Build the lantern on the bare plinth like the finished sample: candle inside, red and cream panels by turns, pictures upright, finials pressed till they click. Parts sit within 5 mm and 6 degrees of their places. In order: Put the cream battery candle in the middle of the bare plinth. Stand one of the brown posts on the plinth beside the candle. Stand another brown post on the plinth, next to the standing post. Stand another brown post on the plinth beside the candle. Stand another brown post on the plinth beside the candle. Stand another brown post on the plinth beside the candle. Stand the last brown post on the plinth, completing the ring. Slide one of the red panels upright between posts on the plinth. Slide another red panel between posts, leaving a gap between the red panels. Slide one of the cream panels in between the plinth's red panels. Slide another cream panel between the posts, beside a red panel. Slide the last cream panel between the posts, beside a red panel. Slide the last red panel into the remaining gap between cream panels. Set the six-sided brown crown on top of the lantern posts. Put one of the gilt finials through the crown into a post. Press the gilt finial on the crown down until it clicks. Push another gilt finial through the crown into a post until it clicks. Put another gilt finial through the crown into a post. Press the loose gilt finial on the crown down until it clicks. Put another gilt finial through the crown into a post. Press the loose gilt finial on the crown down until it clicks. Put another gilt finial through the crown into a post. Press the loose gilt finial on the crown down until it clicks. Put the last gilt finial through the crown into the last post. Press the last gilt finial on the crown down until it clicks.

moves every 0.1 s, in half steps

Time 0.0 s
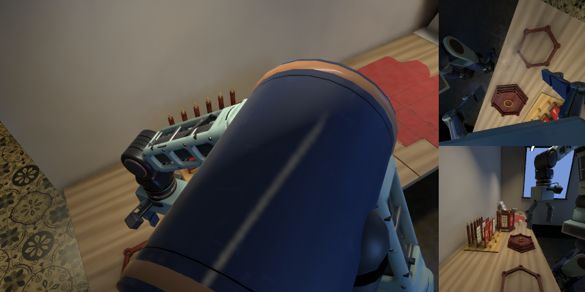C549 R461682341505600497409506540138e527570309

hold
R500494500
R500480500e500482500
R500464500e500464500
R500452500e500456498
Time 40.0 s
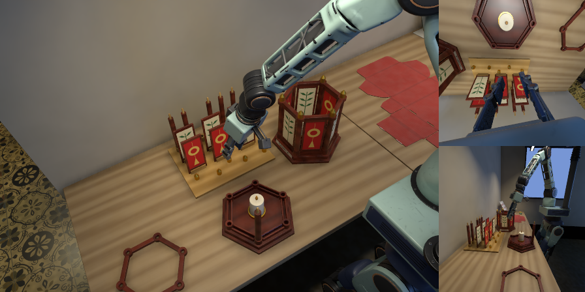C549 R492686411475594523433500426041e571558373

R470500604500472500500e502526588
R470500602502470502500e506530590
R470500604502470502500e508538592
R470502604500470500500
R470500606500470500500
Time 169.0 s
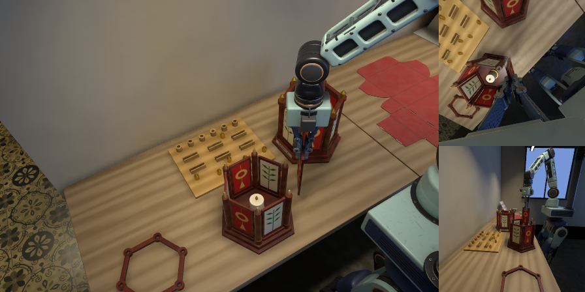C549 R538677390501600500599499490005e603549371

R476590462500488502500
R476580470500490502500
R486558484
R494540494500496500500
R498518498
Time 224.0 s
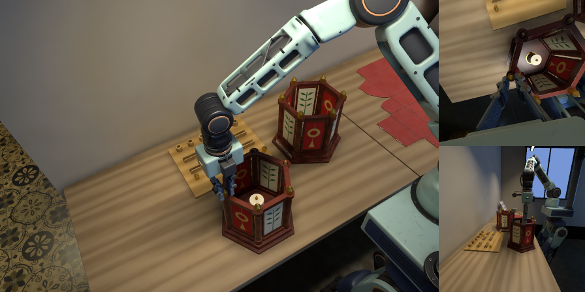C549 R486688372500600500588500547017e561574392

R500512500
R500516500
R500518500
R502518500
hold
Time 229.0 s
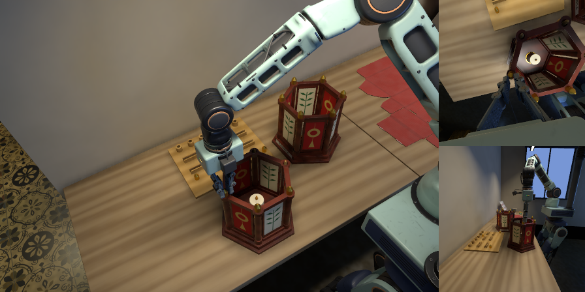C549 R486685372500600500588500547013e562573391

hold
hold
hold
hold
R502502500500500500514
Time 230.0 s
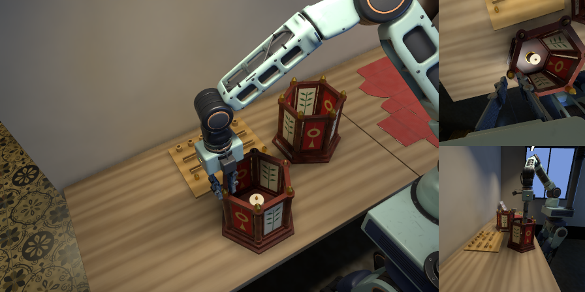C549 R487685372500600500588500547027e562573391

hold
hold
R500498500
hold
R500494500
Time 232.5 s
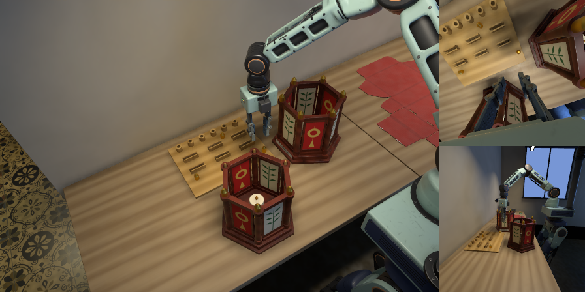C549 R515705439500600500594500534036e584582416

R524586558500504500500
R522582556500504502500
R524578554502504502500
R518566542
R510550524
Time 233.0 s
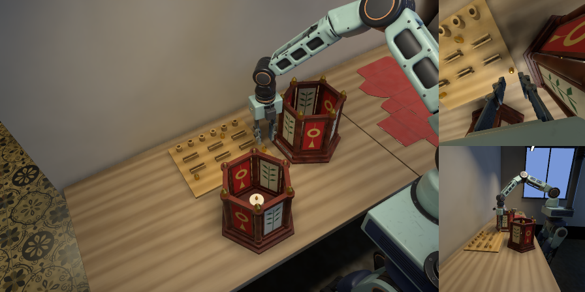C549 R521725452500600499595500531036e583598425

R502530510
hold
R500502500
hold
hold
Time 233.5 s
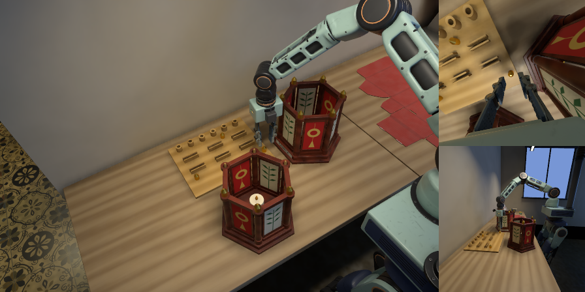C549 R521728453500600500595500531036e583600426

R498510500
R496524500e496522508
R496538500
R498544500
R500536500
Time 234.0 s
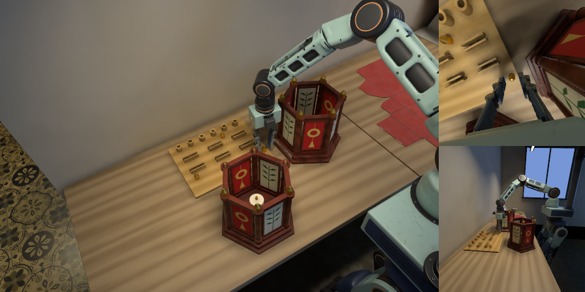C549 R520736453500600500595500531036e581606428

R500526500
R500512500
hold
R500500500
R500500500500500500464
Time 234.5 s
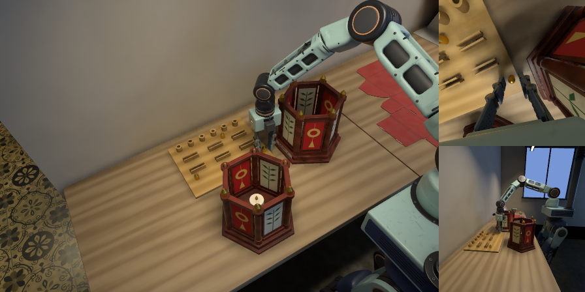C549 R520739453500600500595500531036e580608428

hold
hold
hold
hold
hold
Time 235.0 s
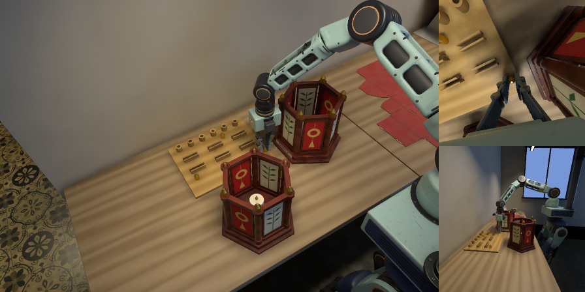C549 R520739453500600500595500531017e580608428

hold
hold
R500484500
R500466496
R504448482
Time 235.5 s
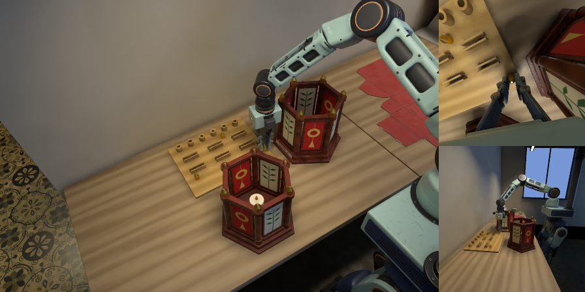C549 R520735452500600500595500531017e581605427

R506438466
R508428452
R510420444
R512420442
R510420440498500498500
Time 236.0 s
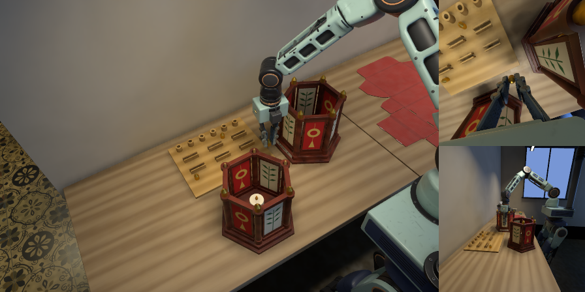C549 R523715440499600501595501531017e586586419

R510420440
R510418440
R512420438
R510422436
R510428434
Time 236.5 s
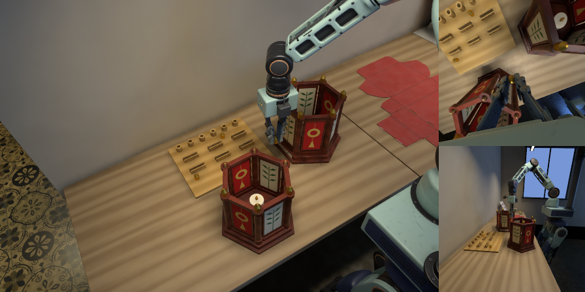C549 R525693423499600501595500531017e593568405

R512434428
R514446420498500498500
R514460416
R512480424
R510496438
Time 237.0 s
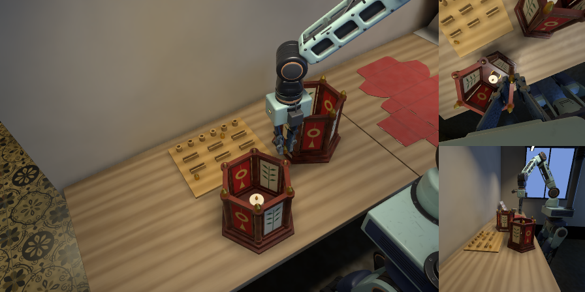C549 R529680400500600501595500531017e598556389

R504512464
R502520486
R500516498
hold
hold
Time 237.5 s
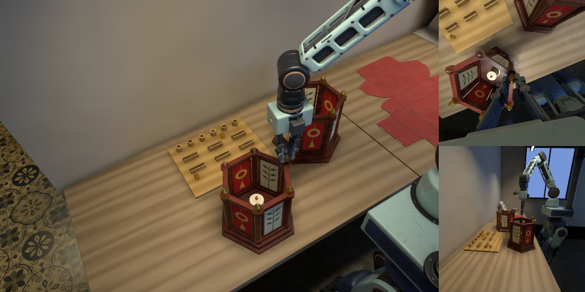C549 R530683397500600500595500531017e596556388

hold
R500502500
R500506500
R500508502
R500508502
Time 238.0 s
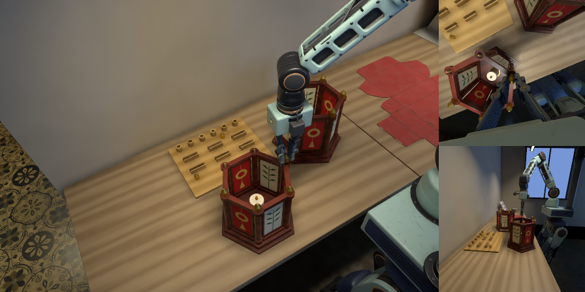C549 R530684397500600500595500531017e596556389

R500510500
R500510500
R500508500
R500508500
R500510500
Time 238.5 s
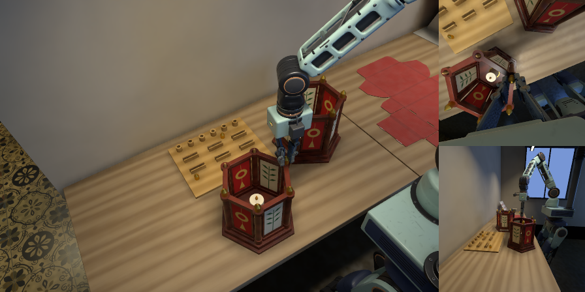C549 R530687397500600500595500531017e595557390

R500510500
R500506500
R500500500
hold
hold
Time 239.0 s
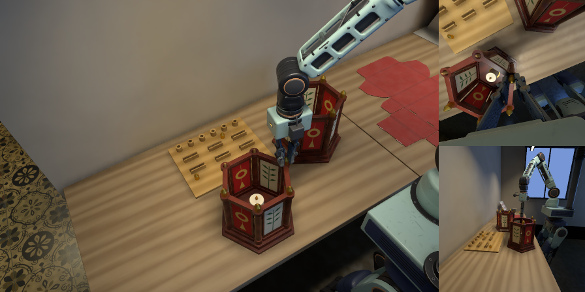C549 R530687397500600500595500531017e594558390

hold
hold
hold
R500500500500500500510
R500500500500500500508
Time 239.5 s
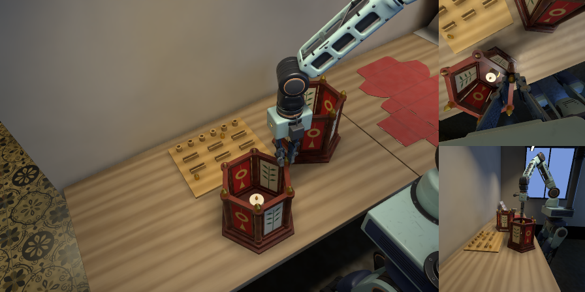C549 R530687397500600500595500531019e594558391

hold
hold
hold
hold
hold
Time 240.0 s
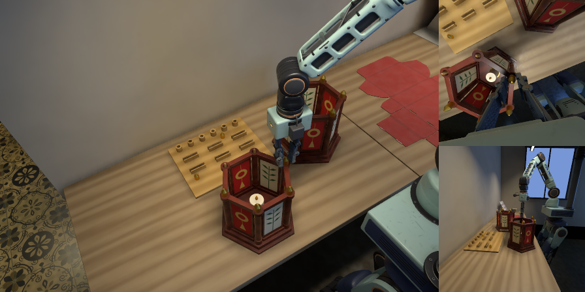C549 R530687397500600500595500531025e594558391

R500498500
R500496500
R500492500
R500488500
R500484500
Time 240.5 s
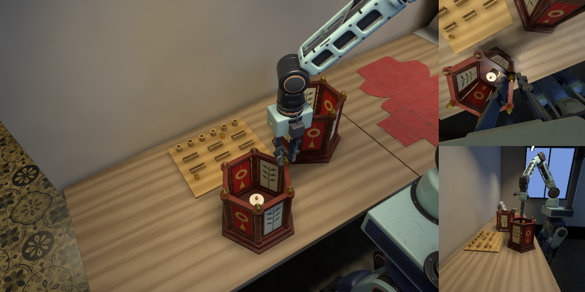C549 R530685397500600500595500531025e595557390

R500482500
R500484500
R500488500
R500494500
R500498500
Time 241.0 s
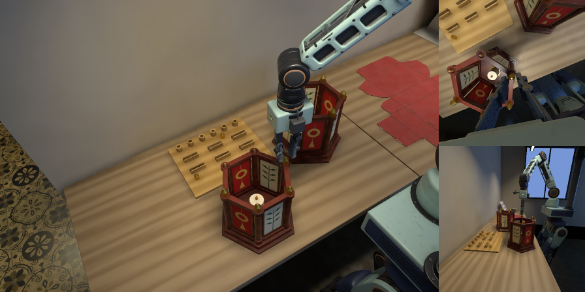C549 R530682397500600500595500531025e597556387

hold
R500500500500500500488
hold
hold
hold
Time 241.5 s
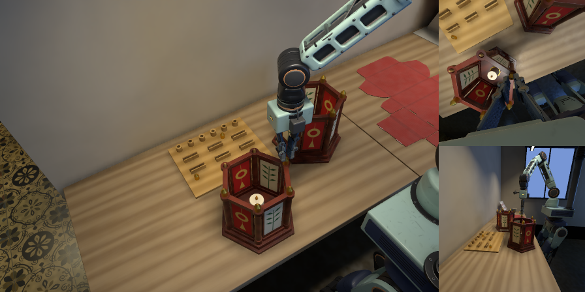C549 R530682397500600500595500531013e597556387

hold
hold
R500502500
R500506500
R500510500
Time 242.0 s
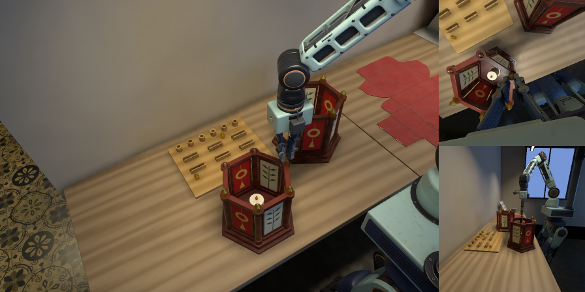C549 R530683397500600500595500531013e597556388

R500510500
R500510500
R500510500
R502512500
R502516500
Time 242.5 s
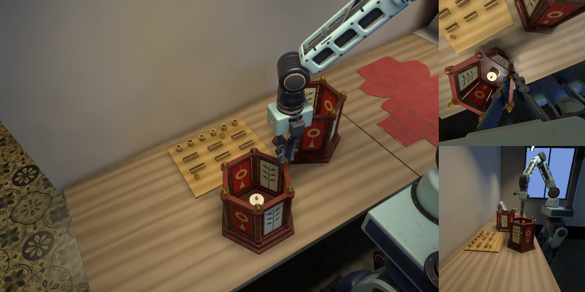C549 R529684397500600500595500531014e596556389

R502518500500500500497
R498500502
R500500500
R500500500500500500496
R502502500500500500494
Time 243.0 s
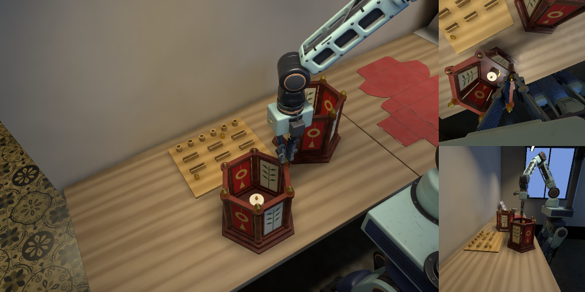C549 R529684397500600500595500531012e596556388

hold
hold
R500500500500500500505
hold
hold
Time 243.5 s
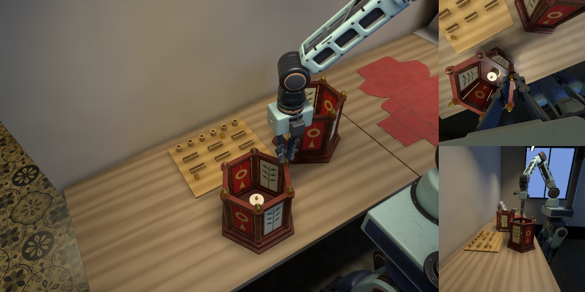C549 R529684398499600501595500531015e596556388

R500500500500500500496
hold
R498500500500500500514
hold
hold
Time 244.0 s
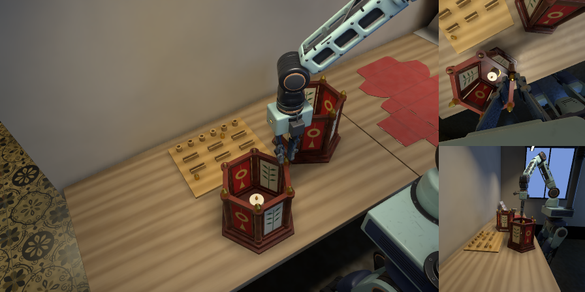C549 R529684397500600501595500531025e596556388

hold
hold
R502502500
R504502500498500498500
hold
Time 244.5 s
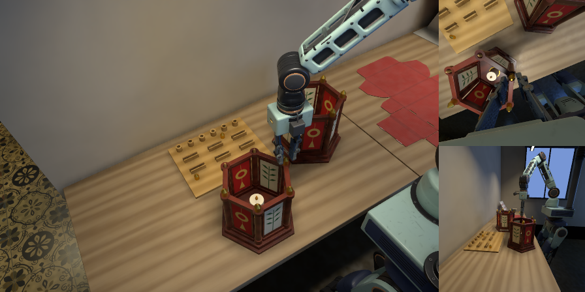C549 R530684398500600500595500531027e596556389

R500498500
R500494500
R500486500500500500510
R500476500
R500468498
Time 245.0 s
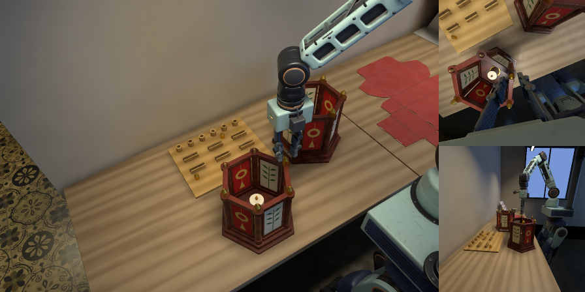C549 R530680398500600500595500531036e597555387

R500466500
R498472500
R500484500
hold
hold
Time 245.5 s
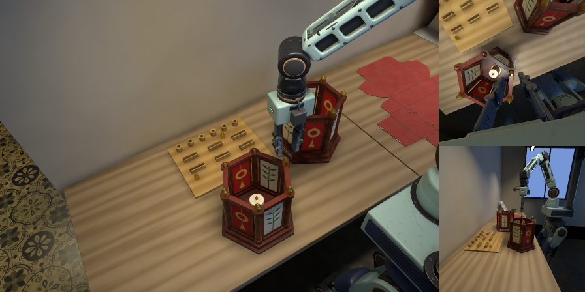C549 R530675397500600500595500531037e600553383

hold
B500502500
B501506500
B502512500
B502518500
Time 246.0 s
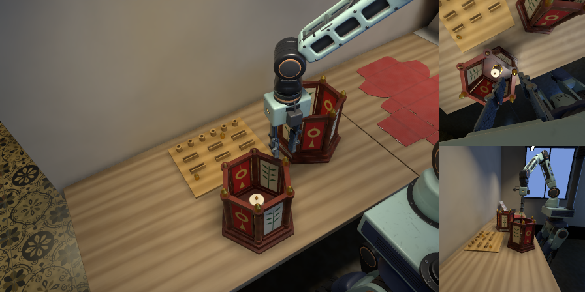C549 R526675396500600500595500531037e597553383

B502523500
B503527500
B504531500
B504534500
B504535500
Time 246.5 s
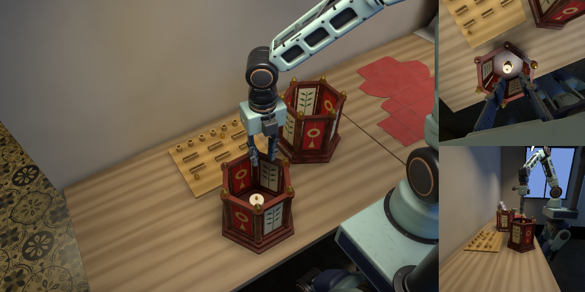C549 R513675391500600500595500531037e583553377

B505534500
B505535500
B504533500
B503531500
B503527500
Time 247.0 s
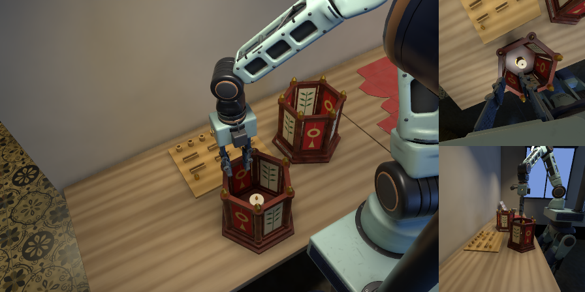C549 R494675383500600500595500531037e566553370

B503522500
B502517500
B502512500
B501506500
hold
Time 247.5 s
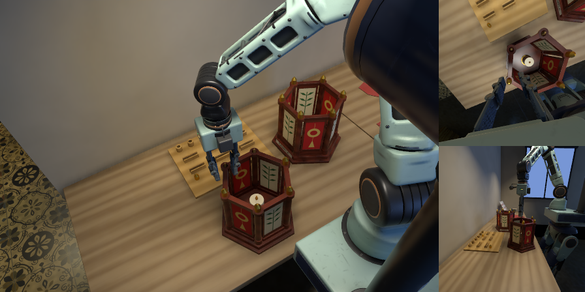C549 R488675381500600500595500531037e558553367

hold
R500500500
hold
hold
hold
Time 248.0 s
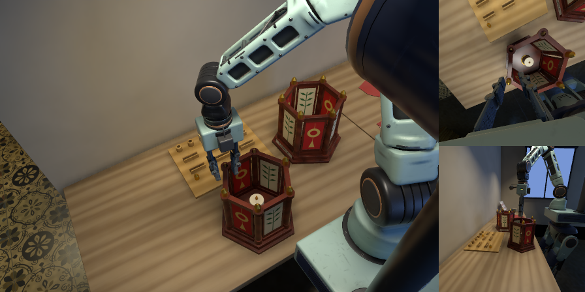C549 R488675381500600500595500531037e558553367

R498488504
R492480510
R482490528
R468508548
R454522566
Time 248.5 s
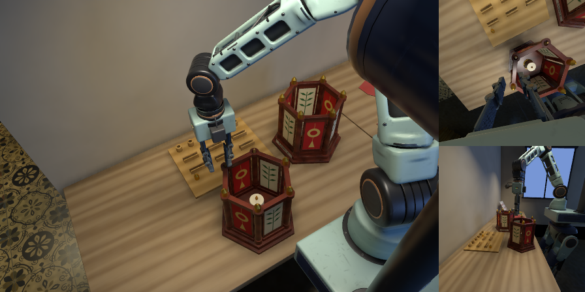C549 R484674387500600500595500531037e556556372

R446532578
R446544578
R448556576
R456570566
R460582558
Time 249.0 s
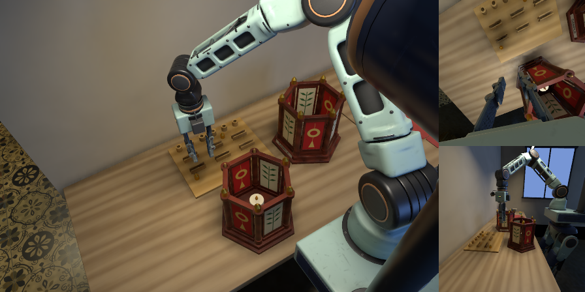C549 R469690409502600499595499531037e543572390

R464590550502500504500
R468592546
R470594544
R468594544
R470590542
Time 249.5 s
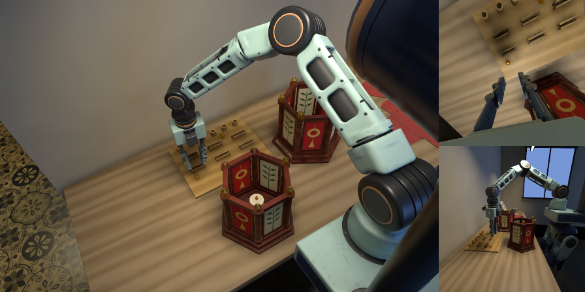C549 R461716421501600499595499531037e531593401

R474580536
R482562524
R490542512
R496518504
hold
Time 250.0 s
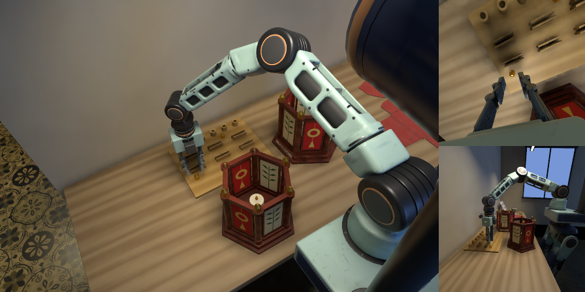C549 R458728425501600499595500531037e525606404

hold
R500500500
hold
R500506500
R502518500
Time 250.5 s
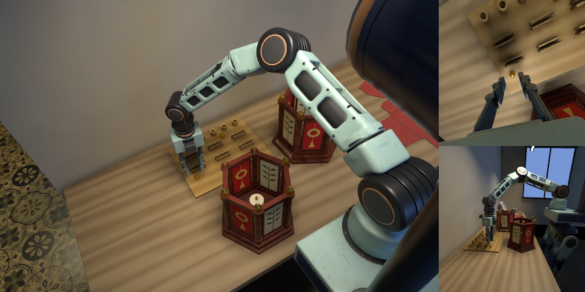C549 R458729425500600500595500531037e525606404

R502530502
R500538502
R500538500
R500530498
R500518498
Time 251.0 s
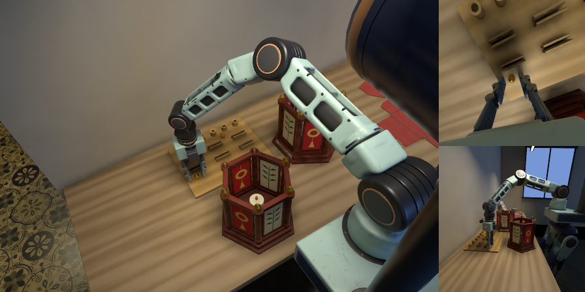C549 R458738425500600500595500531037e523612405

hold
hold
R500500502500500500463
hold
hold
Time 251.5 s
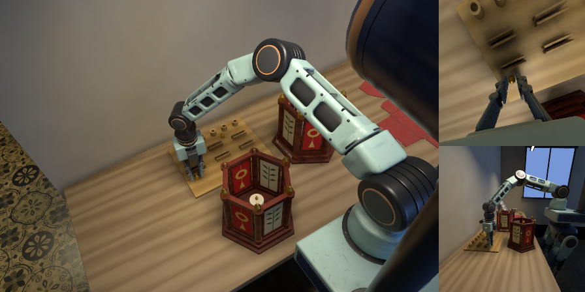C549 R458738426500600500595500531018e523612405

hold
hold
hold
hold
hold
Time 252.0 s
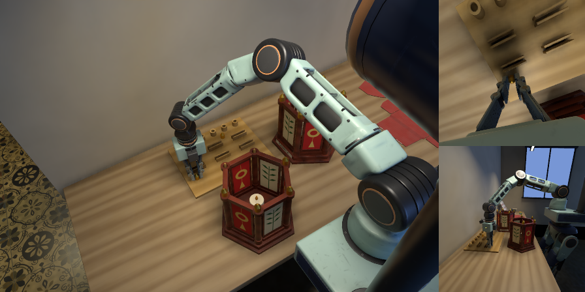C549 R458738426500600500595500531017e523612405

R500480498
R502458496
R514434486
R528418474
R536406466
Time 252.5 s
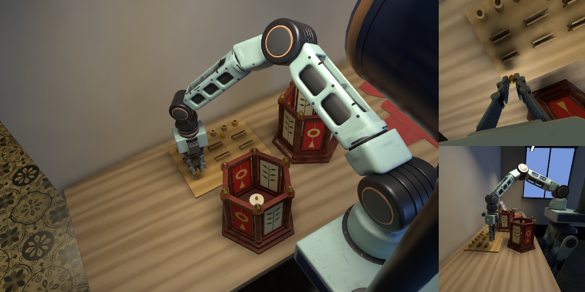C549 R462722422499600500595500531017e528600403

R540402462e550418480
R540404462
R540404462
R542404460
R542406458
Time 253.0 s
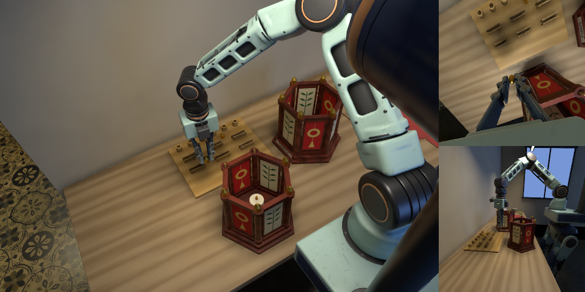C549 R471698412499600501595501531017e542577395

R546410454
R550418450
R552444450
R548472454
R530500472
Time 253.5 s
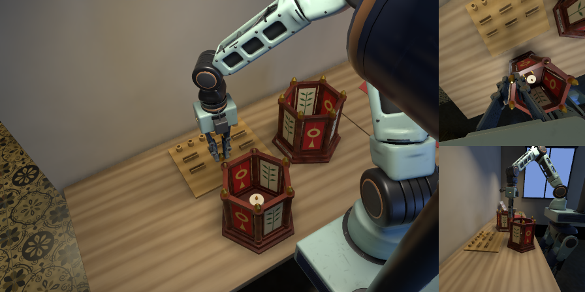C549 R484680400499600500595501531017e555561380

R512516488498500498500
R504516496
hold
hold
hold
